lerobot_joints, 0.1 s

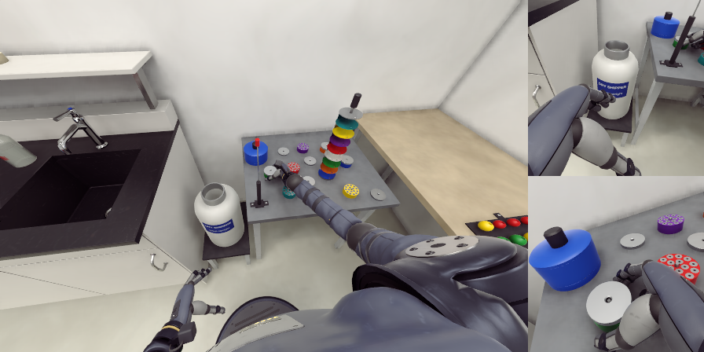R joints 21 25 -25 68 1 -26 97, 679 -283 460, 56 49 -67, 66 -75 0, 80, tips 15 -1 124, 24 94 125, 7 94 125, -10 41 66, -22 39 60. L joints -44 25 -21 134 -1 -33 59, 262 80 510, 11 -63 -77, -98 -18 0, 96, tips 15 12 123, 21 -106 124, 4 -106 125, -13 -107 122, -28 -104 102. Torso joints 726. Base. Head -21 49. Camera 123 -28 1135, 61 -24 -75, -36 -93 0
{"right_j1.pos": 21.1, "right_j2.pos": 24.9, "right_j3.pos": -25.0, "right_j4.pos": 67.6, "right_j5.pos": 0.9, "right_j6.pos": -26.3, "right_j7.pos": 97.2, "right_grip.pos": 84, "right_thumb_x.pos": 15.2, "right_thumb_y.pos": -1.1, "right_thumb_z.pos": 124.0, "right_index_x.pos": 23.5, "right_index_y.pos": 94.1, "right_index_z.pos": 125.4, "right_middle_x.pos": 6.5, "right_middle_y.pos": 94.3, "right_middle_z.pos": 125.0, "right_ring_x.pos": -9.9, "right_ring_y.pos": 40.6, "right_ring_z.pos": 65.5, "right_little_x.pos": -21.5, "right_little_y.pos": 38.7, "right_little_z.pos": 59.8, "left_j1.pos": -43.8, "left_j2.pos": 25.5, "left_j3.pos": -21.4, "left_j4.pos": 134.4, "left_j5.pos": -1.4, "left_j6.pos": -33.1, "left_j7.pos": 58.7, "left_grip.pos": 100, "left_thumb_x.pos": 15.0, "left_thumb_y.pos": 12.0, "left_thumb_z.pos": 123.1, "left_index_x.pos": 21.1, "left_index_y.pos": -105.7, "left_index_z.pos": 124.2, "left_middle_x.pos": 4.0, "left_middle_y.pos": -106.2, "left_middle_z.pos": 125.3, "left_ring_x.pos": -12.5, "left_ring_y.pos": -106.9, "left_ring_z.pos": 121.5, "left_little_x.pos": -28.2, "left_little_y.pos": -104.4, "left_little_z.pos": 102.2, "t1.pos": 726.1, "forward.pos": 0.0, "left.pos": 0.0, "turn_left.pos": 0.0, "pan.pos": -21.1, "tilt.pos": 48.9}

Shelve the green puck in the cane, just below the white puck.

{"right_j1.pos": 21.2, "right_j2.pos": 24.9, "right_j3.pos": -25.0, "right_j4.pos": 67.5, "right_j5.pos": 0.8, "right_j6.pos": -26.4, "right_j7.pos": 97.3, "right_grip.pos": 82, "right_thumb_x.pos": 15.2, "right_thumb_y.pos": 1.9, "right_thumb_z.pos": 124.0, "right_index_x.pos": 23.5, "right_index_y.pos": 92.1, "right_index_z.pos": 125.3, "right_middle_x.pos": 6.6, "right_middle_y.pos": 91.8, "right_middle_z.pos": 124.9, "right_ring_x.pos": -10.0, "right_ring_y.pos": 40.7, "right_ring_z.pos": 65.2, "right_little_x.pos": -21.1, "right_little_y.pos": 39.2, "right_little_z.pos": 59.4, "left_j1.pos": -43.8, "left_j2.pos": 25.5, "left_j3.pos": -21.4, "left_j4.pos": 134.4, "left_j5.pos": -1.4, "left_j6.pos": -33.0, "left_j7.pos": 58.7, "left_grip.pos": 100, "left_thumb_x.pos": 15.0, "left_thumb_y.pos": 12.0, "left_thumb_z.pos": 123.1, "left_index_x.pos": 21.1, "left_index_y.pos": -105.7, "left_index_z.pos": 124.2, "left_middle_x.pos": 4.0, "left_middle_y.pos": -106.2, "left_middle_z.pos": 125.3, "left_ring_x.pos": -12.6, "left_ring_y.pos": -106.9, "left_ring_z.pos": 121.5, "left_little_x.pos": -28.2, "left_little_y.pos": -104.4, "left_little_z.pos": 102.2, "t1.pos": 726.0, "forward.pos": 0.1, "left.pos": 0.0, "turn_left.pos": 0.0, "pan.pos": -21.1, "tilt.pos": 48.9}
